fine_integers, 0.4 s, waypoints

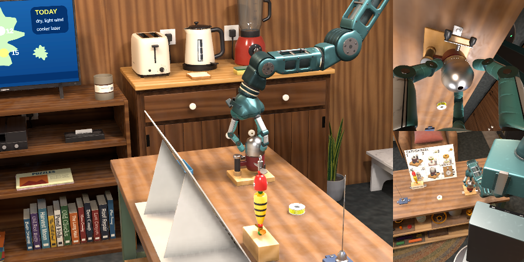R 471 271 107, -18 -7 -98, -93 -30 20, 61, tips 0 -40 152, 32 19 153, -34 19 152. Base. Camera 115 2051 697, 28 -92 -29, -96 -28 -3
47075,27059,10711,24009,-17533,-1651,6070,0,-3990,15230,3218,1858,15258,-3368,1945,15233,0,0,0

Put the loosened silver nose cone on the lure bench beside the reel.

47010,27207,10805,15766,-25871,-2469,6974,0,-4319,15229,3618,2143,15252,-3687,2140,15229,16,0,2
